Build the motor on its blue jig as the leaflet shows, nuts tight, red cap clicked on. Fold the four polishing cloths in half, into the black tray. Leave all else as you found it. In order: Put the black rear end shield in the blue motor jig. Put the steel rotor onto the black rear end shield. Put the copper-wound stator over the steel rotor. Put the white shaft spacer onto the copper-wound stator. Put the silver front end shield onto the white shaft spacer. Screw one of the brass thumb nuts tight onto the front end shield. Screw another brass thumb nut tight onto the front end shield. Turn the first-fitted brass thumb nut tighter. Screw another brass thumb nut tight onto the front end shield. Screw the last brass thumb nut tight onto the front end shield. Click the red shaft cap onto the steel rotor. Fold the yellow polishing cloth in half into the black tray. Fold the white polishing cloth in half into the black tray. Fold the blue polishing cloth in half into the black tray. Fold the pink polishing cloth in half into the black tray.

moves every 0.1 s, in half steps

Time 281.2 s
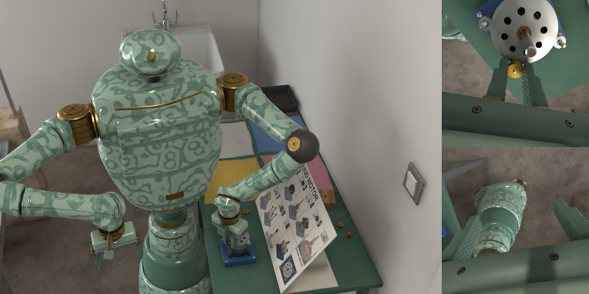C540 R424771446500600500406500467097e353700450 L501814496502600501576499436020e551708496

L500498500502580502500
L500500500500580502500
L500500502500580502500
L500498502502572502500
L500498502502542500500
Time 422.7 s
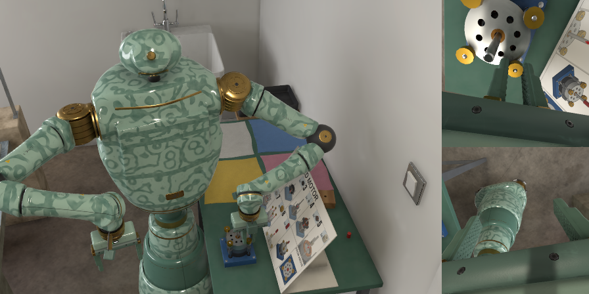C540 R424771446500600500406500467097e353700450 L517813499501600500599499516019e573733535

L500498500498580502500
L500498500500580502500
L500498500500580500500
L500498500500580500500
L500498500498580500500
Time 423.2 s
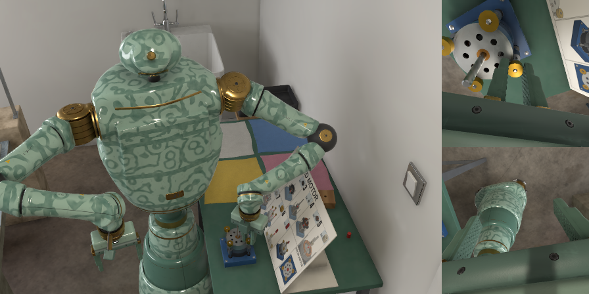C540 R424771446500600500406500467097e353700450 L517813499501600500583499444019e573732534

L500498500498580500500
L500498500500566500500
L500498500500534500500
hold
hold
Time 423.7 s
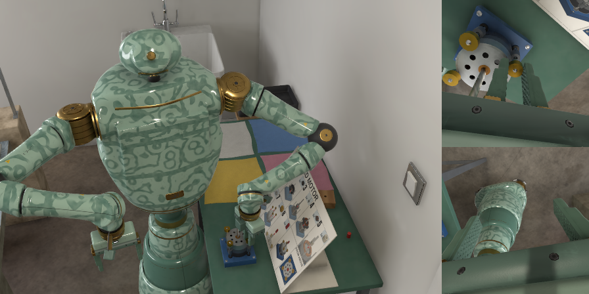C540 R424771446500600500406500467097e353700450 L517813499501600499551499414019e574731534

L500500500500500500512
hold
hold
hold
hold
L500498502500478500500
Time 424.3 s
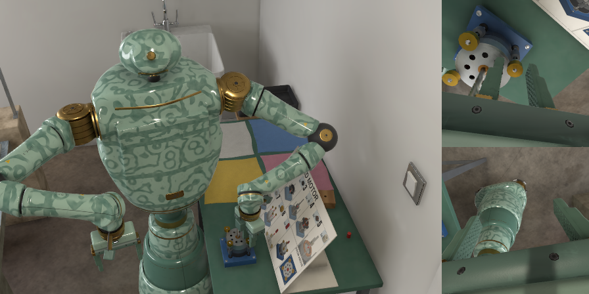C540 R424771446500600500406500467097e353700450 L517813499501600499552499415031e574731534

L500498502500430500500
L500500502500394500500
L498500500502382500500
L498500500502380500500
L500500500502378500500
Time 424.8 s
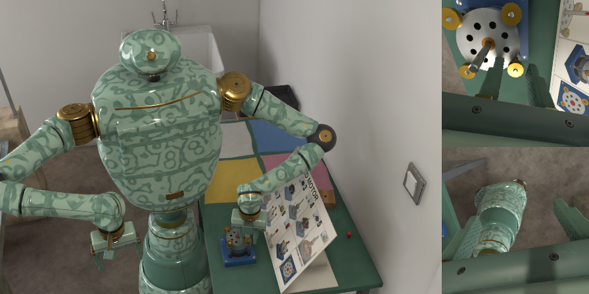C540 R424771446500600500406500467097e353700450 L517813499500600500600500497031e573733535

L500498500500380498500
L500498500500380498500
L500500500500380500500
L500500502502378500500
L500500500502380500500
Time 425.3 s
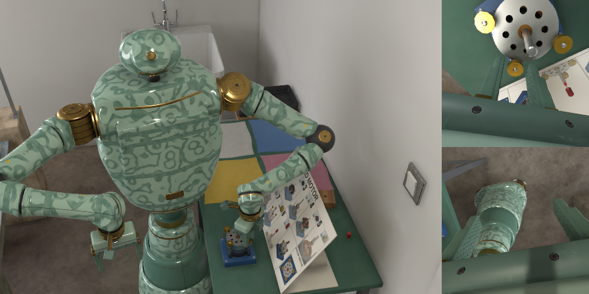C540 R424771446500600500406500467097e353700450 L517813499500600501546499589031e573735538

L498500500502378500500
L498498500500380500500
L500498502500380500500
L500500502502402500500
L500500500502448500500
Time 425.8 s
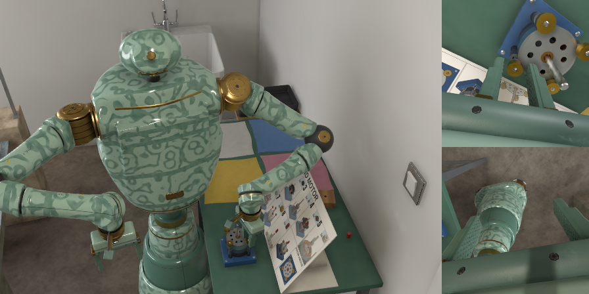C540 R424771446500600500406500467097e353700450 L517813499499600500451499587031e573737540

L500500500
hold
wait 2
L500498500500500500493
hold
hold
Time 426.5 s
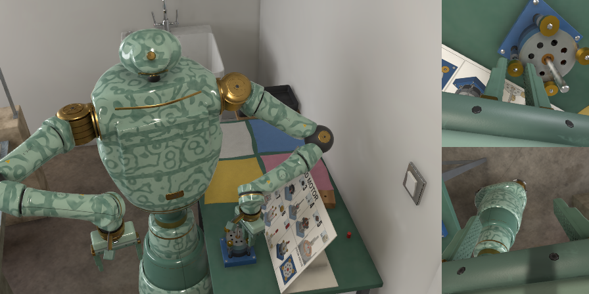C540 R424771446500600500406500467097e353700450 L517813499499600500449499586024e573737540

L500500502500500500493
hold
L500500502500500500493
hold
hold
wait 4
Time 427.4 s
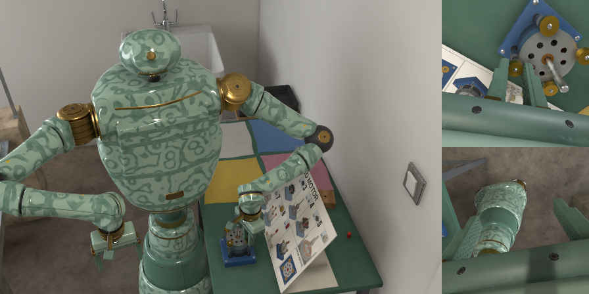C540 R424771446500600500406500467097e353700450 L517813499499600500449499586019e573737540

L500500500500514500500
L500500500498546500500
L500500502498572500500
L500500502498580500500
L500500500500580500500
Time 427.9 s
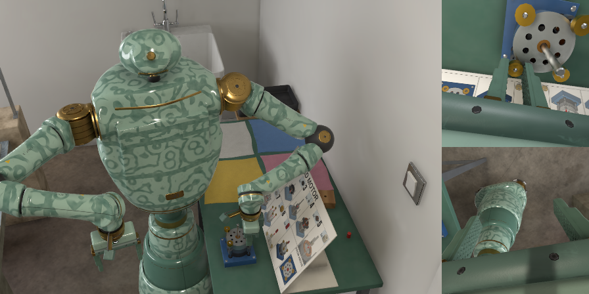C540 R424771446500600500406500467097e353700450 L517813499500600501499499600019e573737539

L500500500498580500500
L500500500498580500500
L500500500498580500500
L500500500498580500500
L500500500498578500500
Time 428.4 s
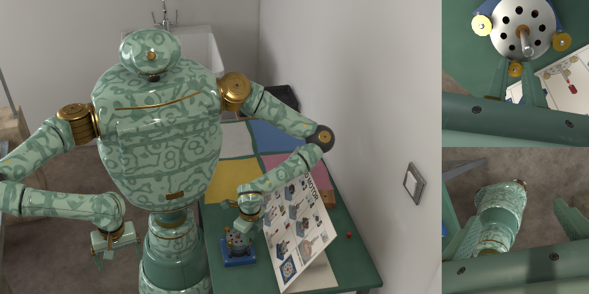C540 R424771446500600500406500467097e353700450 L517813499500600501567499574019e573735538

L500500500498580500500
L500500500498580500500
L500500500500582500500
L500500500500582500500
L500498500498580500500
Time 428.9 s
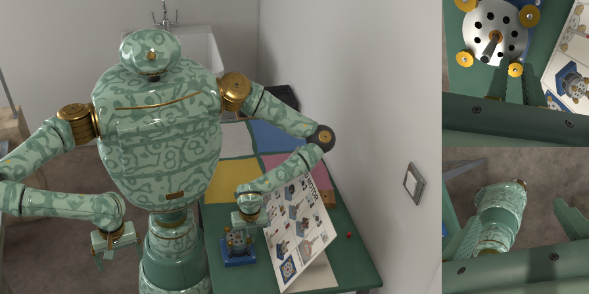C540 R424771446500600500406500467097e353700450 L517813499501600501600499508019e573734536

L500498500498580500500
L500498500500580500500
L500498500500578500500
L500498500500580502500
L500498500498582502500
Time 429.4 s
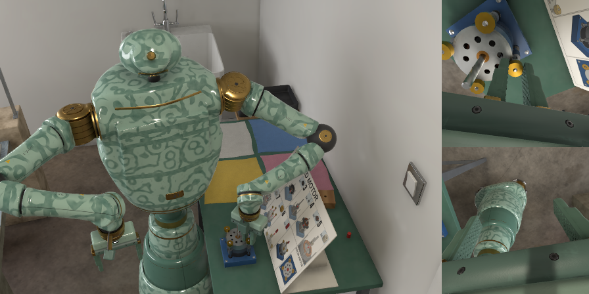C540 R424771446500600500406500467097e353700450 L517813499501600500579499438019e573733535

L500498500498580500500
L500498500500564500500
L500498500500534500500
hold
hold
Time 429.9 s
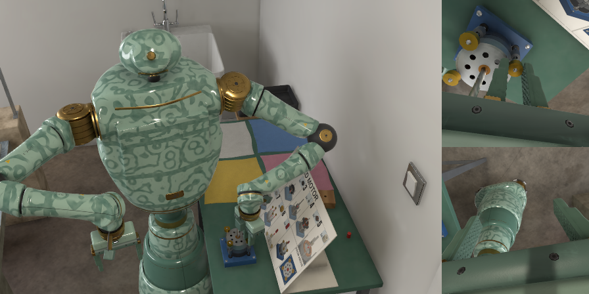C540 R424771446500600500406500467097e353700450 L517813499501600500551499414019e573732535

L500500500500500500512
hold
hold
hold
hold
L500498502500478500500
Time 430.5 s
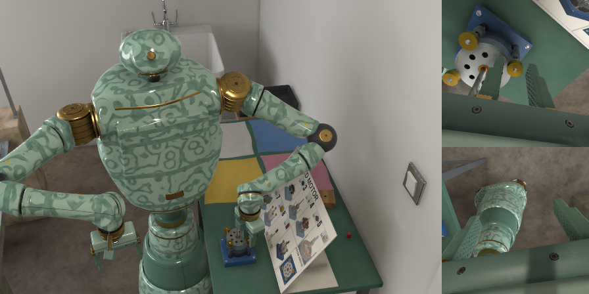C540 R424771446500600500406500467097e353700450 L517813498501600500551499414031e573732535

L500498502500430500500
L500500502500394500500
L498500502502382500500
L498500500502378500500
L500500500502380500500
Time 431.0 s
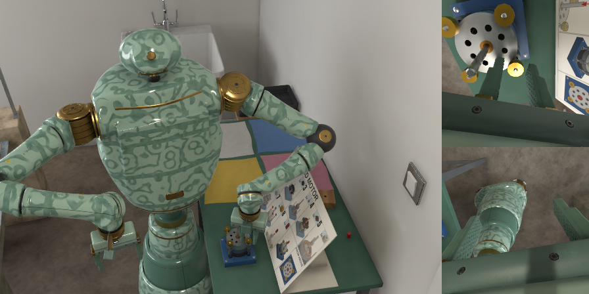C540 R424771446500600500406500467097e353700450 L517813499501600500599499486031e573734536

L502500500500380498500
L500500500500380498500
L498498500500378500500
L500498502502380500500
L500500500502380500500
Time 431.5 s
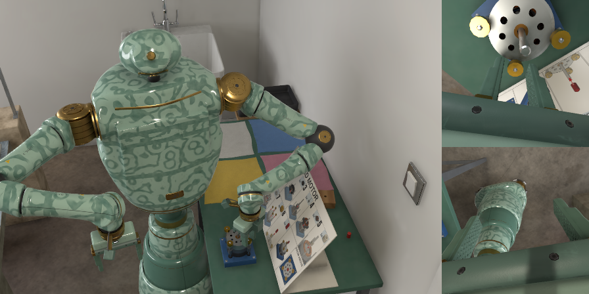C540 R424771446500600500406500467097e353700450 L517813499500600501556499583031e573736539

L500500500500378500500
L500500502500380500500
L500498502502380500500
L500500500502402500500
L500500498500450500500
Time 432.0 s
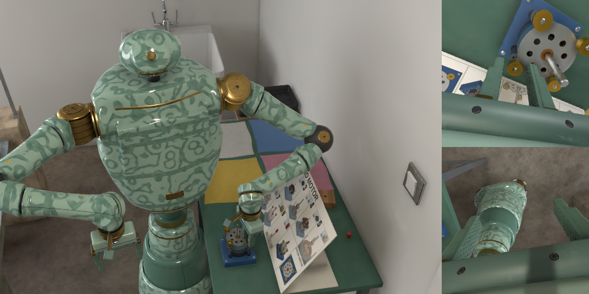C540 R424771446500600500406500467097e353700450 L517813499499600500455500589031e572738541

L498500500500486500500
hold
hold
hold
L500498500500500500493
hold
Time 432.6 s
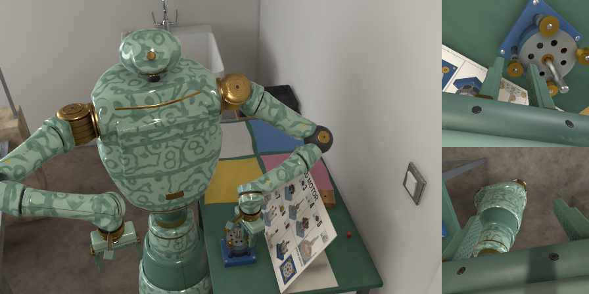C540 R424771446500600500406500467097e353700450 L517813499499600500449500586026e572738541

L500500502500500500493
hold
L500500502500500500493
hold
hold
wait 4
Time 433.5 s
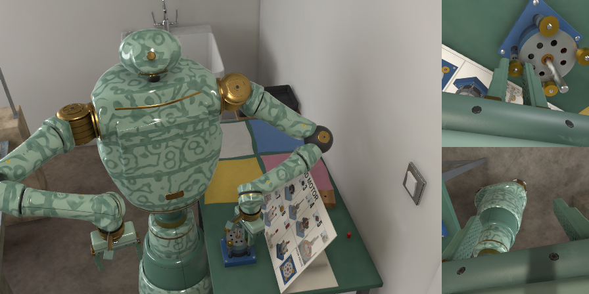C540 R424771446500600500406500467097e353700450 L517813499499600500449500586019e572738541

L500500500500514500500
L500500502500546500500
L500500500500572500500
L500500500500578500500
L502500500498580500500
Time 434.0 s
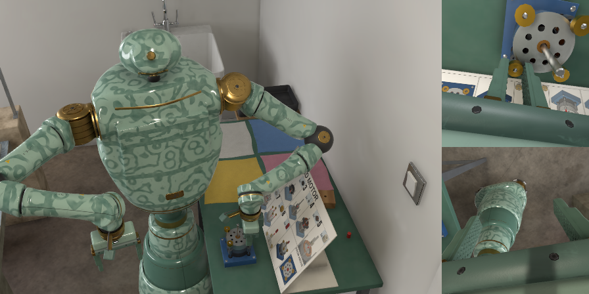C540 R424771446500600500406500467097e353700450 L517813499500600501499499600019e572738540

L502500500498580500500
L502500500498580500500
L500498500498580500500
L500498500498580500500
L500498500498580500500
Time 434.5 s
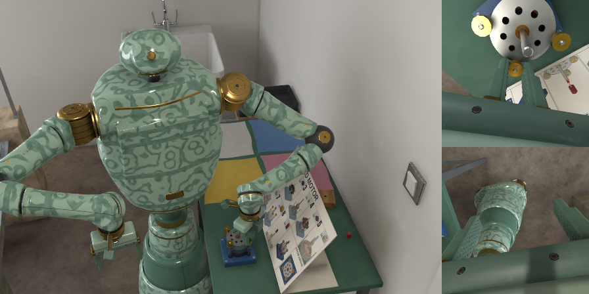C540 R424771446500600500406500467097e353700450 L517813499500600501568499574019e573736538

L500498500498580500500
L500498500498580500500
L500498500498580500500
L500498500498580500500
L500498500500580500500
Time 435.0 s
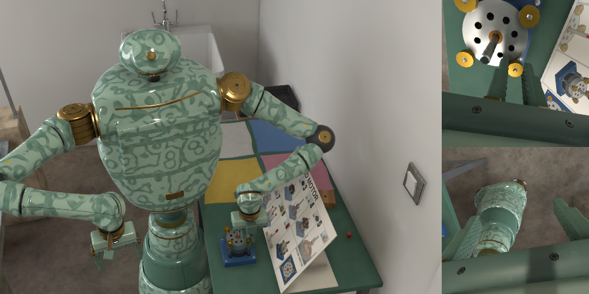C540 R424771446500600500406500467097e353700450 L517813499501600500600499508019e573735537

L500498500500580500500
L500498500500580502500
L500498500498580502500
L500498500498580500500
L500498500500580500500
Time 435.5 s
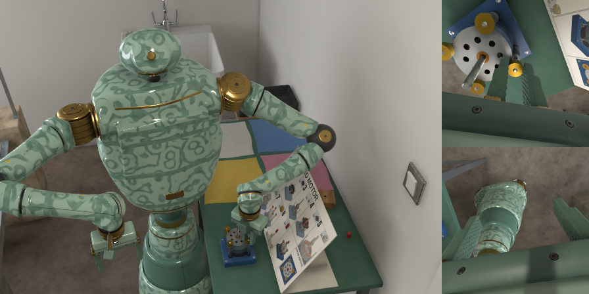C540 R424771446500600500406500467097e353700450 L517813499501600500578499438019e573733536

L500498500500580500500
L500498500500564500500
L500498500500534500500
hold
hold
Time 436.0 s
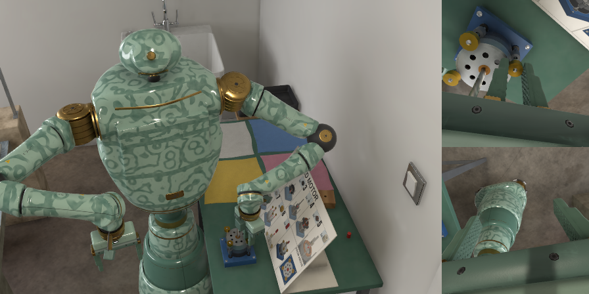C540 R424771446500600500406500467097e353700450 L517813499501600500551499414019e573733535

L500500500500500500512
hold
hold
hold
hold
L500498502500478500500
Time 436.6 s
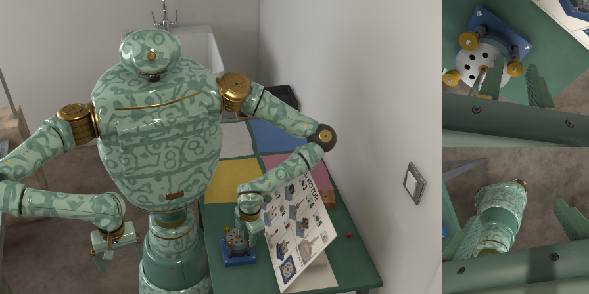C540 R424771446500600500406500467097e353700450 L517813499501600500552499415031e573733535

L500498502500430500500
L498500502500394500500
L498500500502382500500
L500500500502380500500
L500500500500378500500
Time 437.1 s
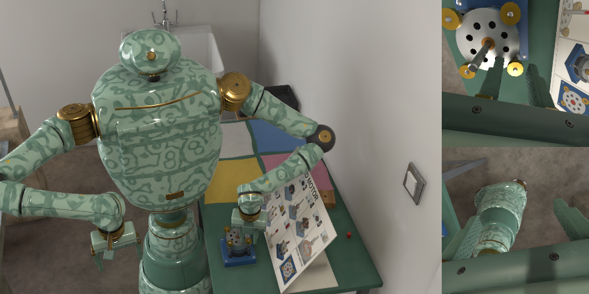C540 R424771446500600500406500467097e353700450 L517813499500600501600500497031e573734537

L500500502500378498500
L500498500502380498500
L500498500502380500500
L500500500500378500500
L500500502500378500500
